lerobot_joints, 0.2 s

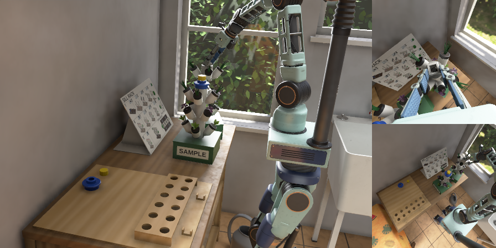R joints 28 10 -27 106 32 37 -47, 432 -408 403, 51 -27 -81, -47 -88 0, 35. Torso joints 438. Base. Camera 128 1473 790, 20 -91 -36, -97 -23 5
{"j1.pos": 27.9, "j2.pos": 9.6, "j3.pos": -27.0, "j4.pos": 105.7, "j5.pos": 32.4, "j6.pos": 37.2, "j7.pos": -46.7, "grip.pos": 26, "t1.pos": 438.2, "forward.pos": 0.0, "left.pos": 0.0, "turn_left.pos": 0.0}

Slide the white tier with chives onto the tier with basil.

{"j1.pos": 29.3, "j2.pos": 11.1, "j3.pos": -25.8, "j4.pos": 108.5, "j5.pos": 36.3, "j6.pos": 33.9, "j7.pos": -51.0, "grip.pos": 19, "t1.pos": 438.3, "forward.pos": 0.0, "left.pos": 0.1, "turn_left.pos": 0.0}
